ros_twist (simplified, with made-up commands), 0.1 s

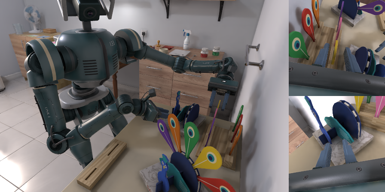R 417 118 66, 38 82 -42, 90 -43 -1, 28. L 577 226 129, 23 -78 -58, -96 -29 0, 36. Base. Camera 797 -423 506, -61 63 -47, 71 70 1

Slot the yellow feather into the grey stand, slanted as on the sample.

right_twist: {linear: {x: 0.000, y: 0.000, z: 0.000}, angular: {x: 0.00, y: 0.00, z: 0.00}}
right_gripper: {position: 0.028}
left_twist: {linear: {x: 0.003, y: 0.005, z: -0.003}, angular: {x: 0.00, y: 0.00, z: 0.00}}
left_gripper: {position: 0.000}
cmd_vel: {linear: {x: 0.000, y: 0.000}, angular: {z: 0.00}}
